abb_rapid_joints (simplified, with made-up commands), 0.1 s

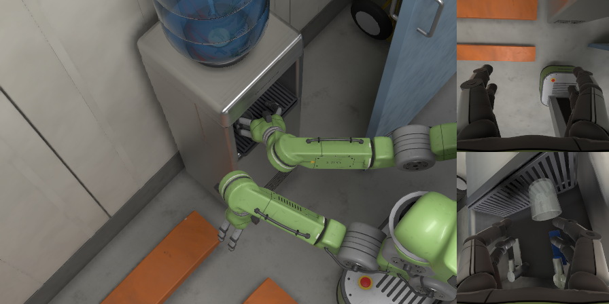R joints -43 19 32 44 105 88 146, 644 82 118, 74 -30 -60, 47 87 15, 65, tips 18 -41 146, 18 40 147, -18 40 146, -18 -40 146. L joints 20 -26 84 51 125 142 -165, 448 329 120, 0 0 -100, 0 -100 0, 126, tips 18 74 147, 18 -74 147, -18 -74 147, -18 74 147. Torso joints 576. Camera 43 624 1813, 31 -22 -92, -72 -69 -8
T_ROB_R: MoveAbsJ [-43.2,19.2,32.2,43.9,105.0,87.8,145.6], v10, fine, tool0;
T_ROB_R: g_MoveTo 65.1;
T_ROB_R: Set_thumb [18.4,-40.6,146.2];
T_ROB_R: Set_index [18.4,40.5,146.5];
T_ROB_R: Set_middle [-18.4,40.3,146.3];
T_ROB_R: Set_ring [-18.4,-40.5,146.3];
T_ROB_L: MoveAbsJ [19.7,-25.7,84.2,51.2,124.9,141.6,-164.8], v10, fine, tool0;
T_ROB_L: g_MoveTo 126.1;
T_ROB_L: Set_thumb [18.4,74.0,146.6];
T_ROB_L: Set_index [18.4,-74.1,146.5];
T_ROB_L: Set_middle [-18.4,-74.1,146.5];
T_ROB_L: Set_ring [-18.4,74.1,146.5];
Set_torso [576.1];

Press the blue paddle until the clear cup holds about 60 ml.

T_ROB_R: MoveAbsJ [-42.7,20.7,31.1,42.8,105.5,86.7,146.1], v60, fine, tool0;
T_ROB_R: g_MoveTo 65.2;
T_ROB_R: Set_thumb [18.4,-40.7,146.2];
T_ROB_R: Set_index [18.4,40.0,146.6];
T_ROB_R: Set_middle [-18.4,40.6,146.3];
T_ROB_L: MoveAbsJ [19.7,-25.6,84.1,51.1,124.9,141.5,-164.8], v10, fine, tool0;
